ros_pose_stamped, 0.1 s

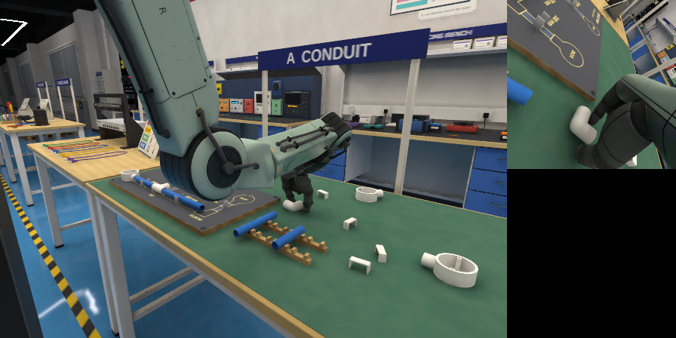R 526 281 22, 20 7 -98, -13 99 4, 23, tips 20 27 149, 20 85 150, 8 52 89, -13 48 80. Camera 90 -350 337, 40 87 -27, 91 -42 -1
pose: {position: {x: 0.5264, y: 0.2813, z: 0.0222}, orientation: {x: -0.062, y: 0.992, z: 0.027, w: 0.103}}
gripper: {position: 0.0228}
thumb: {thumb_x: 0.0197, thumb_y: 0.0268, thumb_z: 0.1487}
index: {index_x: 0.0199, index_y: 0.0850, index_z: 0.1499}
middle: {middle_x: 0.0083, middle_y: 0.0525, middle_z: 0.0889}
ring: {ring_x: -0.0134, ring_y: 0.0483, ring_z: 0.0796}

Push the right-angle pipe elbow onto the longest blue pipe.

pose: {position: {x: 0.5261, y: 0.2811, z: 0.0225}, orientation: {x: -0.062, y: 0.992, z: 0.027, w: 0.103}}
gripper: {position: 0.0201}
thumb: {thumb_x: 0.0197, thumb_y: 0.0298, thumb_z: 0.1487}
index: {index_x: 0.0199, index_y: 0.0820, index_z: 0.1499}
middle: {middle_x: 0.0083, middle_y: 0.0526, middle_z: 0.0892}
ring: {ring_x: -0.0134, ring_y: 0.0486, ring_z: 0.0791}
